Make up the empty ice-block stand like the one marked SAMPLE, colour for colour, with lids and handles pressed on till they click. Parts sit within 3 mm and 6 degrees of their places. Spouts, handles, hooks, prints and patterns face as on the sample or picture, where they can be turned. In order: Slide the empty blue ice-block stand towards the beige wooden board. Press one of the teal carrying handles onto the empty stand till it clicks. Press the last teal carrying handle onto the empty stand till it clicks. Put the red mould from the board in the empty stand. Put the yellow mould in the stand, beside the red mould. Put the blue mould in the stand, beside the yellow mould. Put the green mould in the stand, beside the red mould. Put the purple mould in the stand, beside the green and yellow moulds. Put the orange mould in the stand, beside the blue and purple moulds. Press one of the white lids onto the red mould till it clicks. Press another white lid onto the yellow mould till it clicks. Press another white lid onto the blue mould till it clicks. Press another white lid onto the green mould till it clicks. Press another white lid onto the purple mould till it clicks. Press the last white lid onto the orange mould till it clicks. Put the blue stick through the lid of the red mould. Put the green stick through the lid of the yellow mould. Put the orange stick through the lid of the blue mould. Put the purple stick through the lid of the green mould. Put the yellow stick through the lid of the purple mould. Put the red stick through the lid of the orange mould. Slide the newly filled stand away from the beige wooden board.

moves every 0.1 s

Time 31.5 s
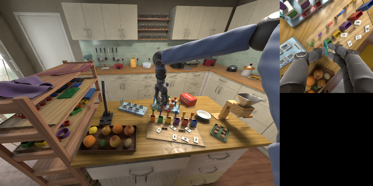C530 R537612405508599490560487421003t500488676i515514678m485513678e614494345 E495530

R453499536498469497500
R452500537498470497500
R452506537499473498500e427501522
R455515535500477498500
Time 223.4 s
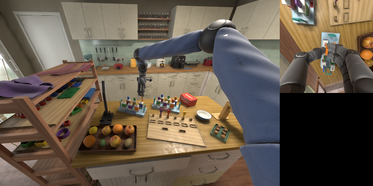C530 R502609437499600496466497406003t500488676i515513678m485512678e576498360 E495530

R492501502501501500500
hold
hold
hold
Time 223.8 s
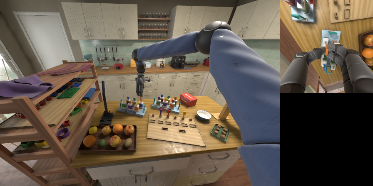C530 R500610438499600497465497406003t500488676i515513678m485512678e573499361 E495530

hold
hold
R500499498
hold
hold
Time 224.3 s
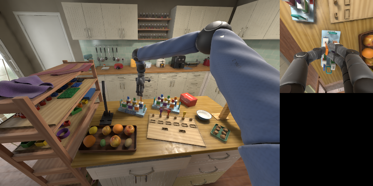C530 R500610438499600497465497406003t500488676i515513678m485512678e574499361 E495530

R499498499
hold
R499499499500499500500
R500500500499494502500
R501502501498490503500
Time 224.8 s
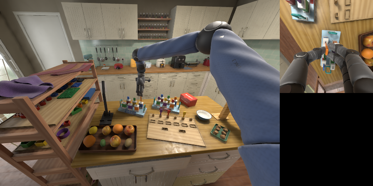C530 R500610438498600497468496405003t500488676i515513678m485512678e574499361 E495530

R501503501499493502500
R499504499500497501500
R499505498
R499505498500500500500
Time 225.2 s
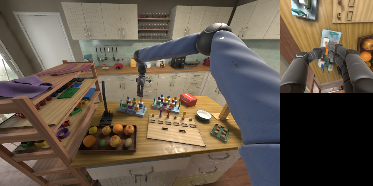C530 R500612439496600495475495403003t500488676i515513678m485512678e575501361 E495530

R499504499
R498503499
hold
R499500498
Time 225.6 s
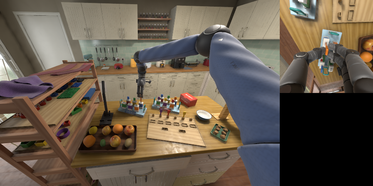C530 R500614439497600495475495403003t500488676i515513678m485512678e575502362 E495530

hold
hold
R499505499
R499512499
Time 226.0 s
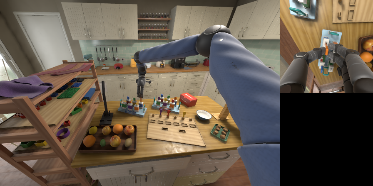C530 R500615439496600495475495403003t500488676i515513678m485512678e575502362 E495530

R499519498
R499520499
R499518498
R499514498
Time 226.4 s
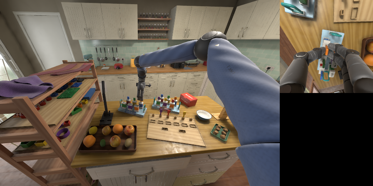C530 R500623439497600495475494403003t500488676i515513678m485512678e576507364 E495530

R499508498t500508497i500492497e497506503
R499503499
R499500499
hold
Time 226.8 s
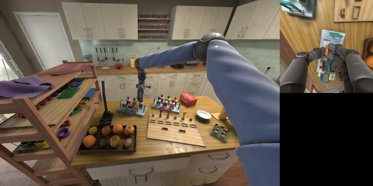C530 R500626439497600495475495403003t500487676i515513678m485512678e576508365 E495530

R500499499
hold
Rt500507498i500494498m500494498
R499498499t500502499i500498499m500498499
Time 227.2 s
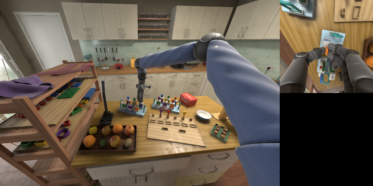C530 R500626439496600495475495403003t500487676i515513678m485512678e576508365 E495530

Rt500499500i500501500m500501500
R499498499t500498500i500502500m500502500
Rt500497500i500503500m500503500
R499497498t500496500i500504500m500504500
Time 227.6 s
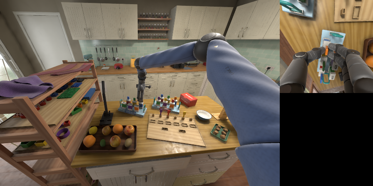C530 R500626439496600495475495403008t500485677i515515678m485514679e576508365 E495530

Rt500488500i500512500m500512500
Rt500488500i500510500m500512500
hold
hold
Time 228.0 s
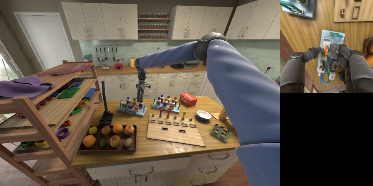C530 R500626439496600495475495403030t500473677i515525678m485525679e576508365 E495530

R499493499
R501487498
R508483493
R518483487500499500500
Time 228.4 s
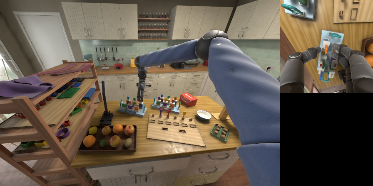C530 R502622438497600495475495403032t500472677i515526678m485527679e578505363 E495530

R532488479501498499500
R542493472501498499500
R548498468501497499500e549492482
R550500467501497498500e548493480
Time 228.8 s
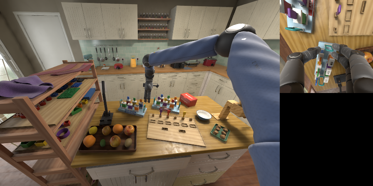C530 R518619428498600498478497402033t500472677i515526678m485527679e596501356 E495530

R550503467501497498500e548496479
R549506467501497498500
R543512471501497499500
R533515478500498499500
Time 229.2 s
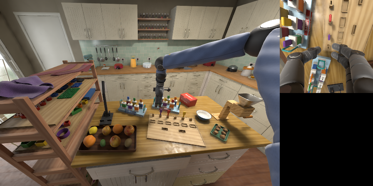C530 R539622415500600500482500402033t500472677i515526678m485527679e617500347 E495530

R519515486
R508512493
R501507497500500499500
hold
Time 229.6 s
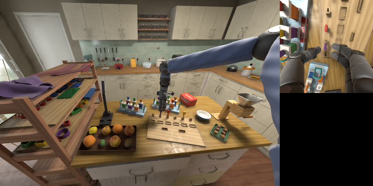C530 R544628411500600500483500401033t500472677i515526678m485527679e622503346 E495530

hold
hold
R500504501498500500500t500506500i500495500m500494499
R500510503497500501500
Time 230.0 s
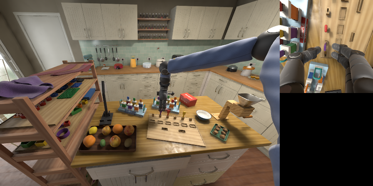C530 R544629412501600499483499401031t500473677i515526678m485526679e621504346 E495530

R500514502497500501500m500494500e495509507
R499513500499500500500t500506500i500495500m500495500e497508505
R498509499t500505500i500495500m500495500e500511505
R499506498t500505500i500495500m500495500e504514504
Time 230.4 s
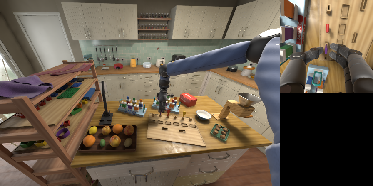C530 R545634412500600496483496402017t500480677i515519678m485519678e620507348 E495530

Rt500506500i500495500m500495500e504511503
Rt500505500i500495500m500495500
Rt500505500i500495500m500495500
Rt500506500i500495500m500495500
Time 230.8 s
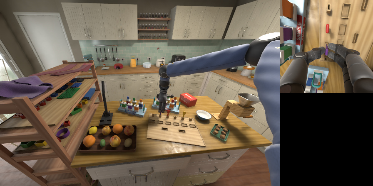C530 R545636412500600497483497402006t500486677i515514678m485514678e621509349 E495530

Rt500501500i500499500m500499500
Rt500504498i500497499m500497499
R499498499t500507496i500494497m500494497
R499493499t500510495i500492496m500492496
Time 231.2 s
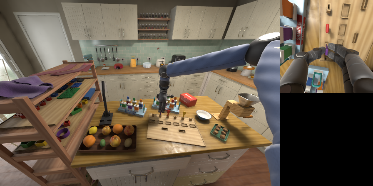C530 R545636412500600497483497402004t500487677i515513678m485513679e621509349 E495530

R499484499i500493497
R497469499t500510496i500493497m500492497
R493458500
R479455505500501500500e481478500
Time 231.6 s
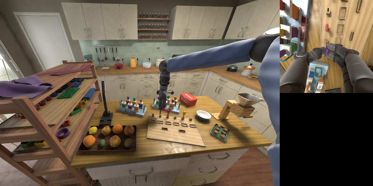C530 R544624412500600497483497401002t500488676i515513678m485513678e621504346 E495530

R464459510
R449467515500502499500
R442477517500504499500
R439485518500504500500e446497521
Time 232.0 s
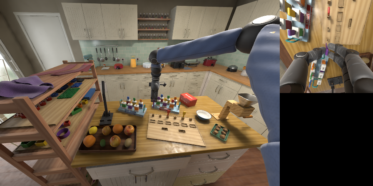C530 R525611419500600497479497402002t500488676i515513678m485513678e604497352 E495530

R439488518500504500500e445499519
R439491517500504500500e444502518
R438494517501505500500e442506518
R438496517501505500500e441509516
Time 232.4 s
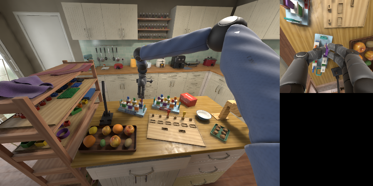C530 R499607426500600496473496404002t500488676i515513678m485513678e580496359 E495530

R437497518501504500500e439511513
R437498517501504501500e437512511
R438499517501504501500e434512508
R444500515501503500500e434506501
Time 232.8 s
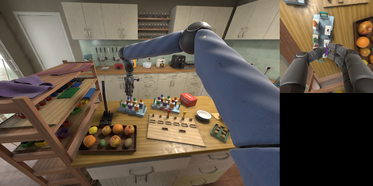C530 R473607434499600496467496406002t500488676i515513678m485513678e553500363 E495530

R453502513501502500500e441507499
R468502509e461510500
R482504505e478512502
R493503502e489509502
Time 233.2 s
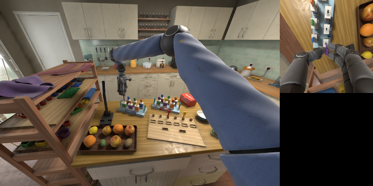C530 R459609439500600496466496406002t500488676i515513678m485513678e536502362 E495530

Re495505501
hold
R499498498501501500500
hold
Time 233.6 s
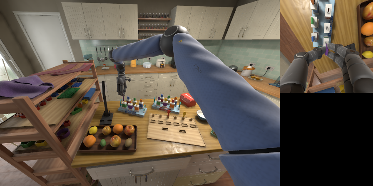C530 R458609439499600497465497406002t500488676i515513678m485513678e535502362 E495530

hold
R500499499500499500500
R501500499500493501500
R502502498500488502500
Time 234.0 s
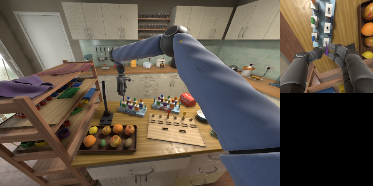C530 R458609439499600497469497405002t500488676i515513678m485513678e536502362 E495530

R501504498500491502500
R500505498
R499505499
R499504499
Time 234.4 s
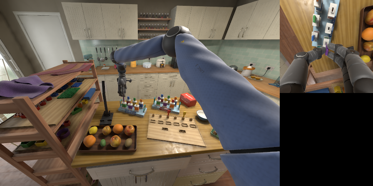C530 R459611439497600496476496403002t500488676i515513678m485513678e537503363 E495530

R499504498
R499504498
R499503499
R499501499
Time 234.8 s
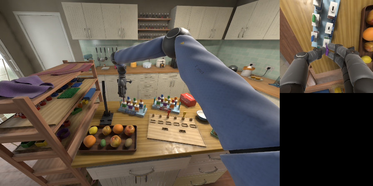C530 R459613439497600496476496403002t500488676i515513678m485513678e538504363 E495530

hold
hold
R500500498
R500506499
R499512499
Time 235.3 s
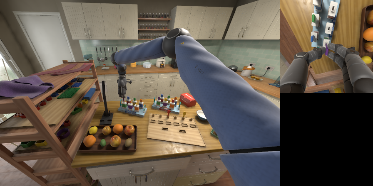C530 R459615439497600497476496403002t500488676i515513678m485513678e538504364 E495530

R499518499
R499520498
R499519498
R499514498
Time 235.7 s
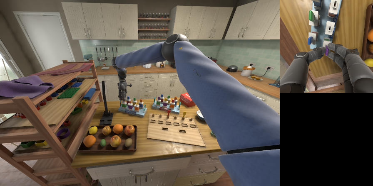C530 R459623439497600496476496403002t500488676i515513678m485513678e538509366 E495530

R499508498
R499503498
R499501498
hold
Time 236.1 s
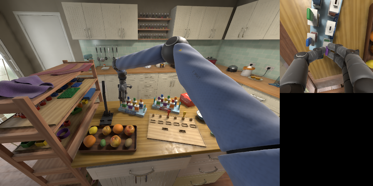C530 R459626439497600496476496403002t500488676i515513678m485513678e539511366 E495530

R499499499500499500500
hold
hold
Rt500507497i500494498m500494498
R500498498t500502499i500498499m500498499
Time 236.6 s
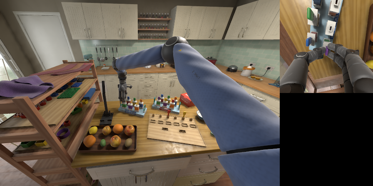C530 R459626439497600496477496403003t500488676i515513678m485513678e539511366 E495530

R500497499t500499500i500501500m500501500
R499497499t500498500i500502500m500502500
Rt500497500i500503500m500503500
Rt500496500i500504500m500504500
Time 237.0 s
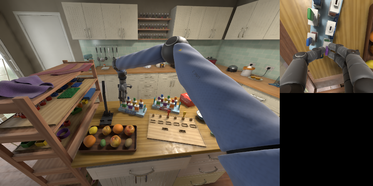C530 R459626439497600496477496403008t500485677i515515678m485515678e539511366 E495530

Rt500487500i500512500m500512500
Rt500488500
Ri500508500
Rt500496500
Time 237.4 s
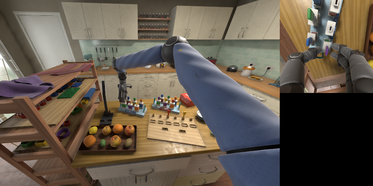C530 R459626439497600496477496403031t500473677i515526678m485526678e539511366 E495530

R499498498
R499492498
R501485498
R509481496
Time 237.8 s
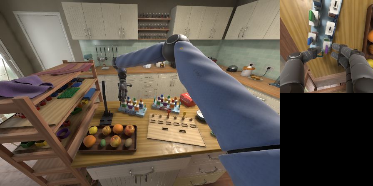C530 R459622438497600496477496403032t500472677i515526678m485526678e539509365 E495530

R520482493
R537486489e535486497
R552490486e549485496
R560492483500499500500
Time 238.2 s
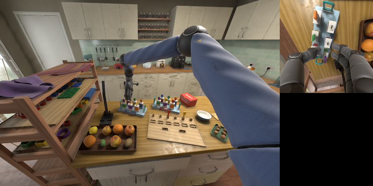C530 R477617434497600497477497403032t500472677i515526678m485527678e555502364 E495530

R562495482500499499500
R562496482500499499500
R562497482e555493487
R562497482500499499500e553493485
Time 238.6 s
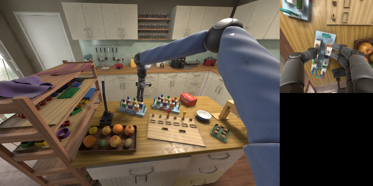C530 R503616427498600498479498402032t500472677i515526678m485527678e581497359 E495530

R562498481e552495483
R563498482500499499500e552497482
R563499482500499499500e551499480
R563498482500499499500e549499478
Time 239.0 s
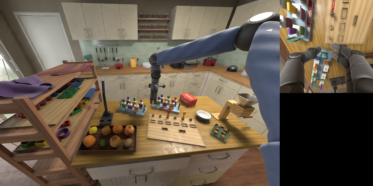C530 R530616420498600499480499402032t500472677i515526678m485527678e605495350 E495530

R562499482500499499500e547501476
R562499482500499499500e546503475
R562501482500499498500e545505474
R562502482500499499500e544506473
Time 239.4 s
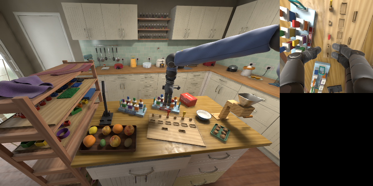C530 R557616413499600500482500402032t500472677i515526678m485527678e626495338 E495530

R562504482500499499500e543508472
R562506482e542511472
R560509482500499499500e541516472
R552514484e540529478
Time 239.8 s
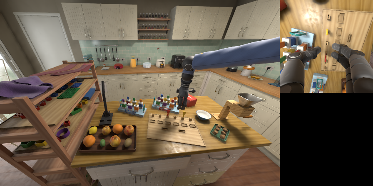C530 R583620406499600500483500401032t500472677i515526678m485527678e645499325 E495530

R542518487e533531484
R527518492
R511514496
R501506498
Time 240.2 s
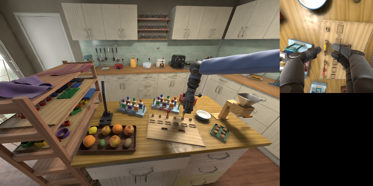C530 R593628404500600500483500401032t500472677i515526678m485527678e654508320 E495530

hold
R499498499501500499500
hold
hold
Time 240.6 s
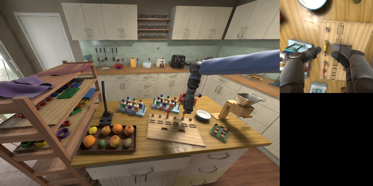C530 R593628404500600501483501401032t500472677i515526678m485527678e655508320 E495530

R500504501498500500500t500504500i500496500m500496500
R500510503496500501500t500505500i500495500m500495500
R499514502t500505500m500495500e498516511
R499514500t500505500i500495500m500495500e504522507
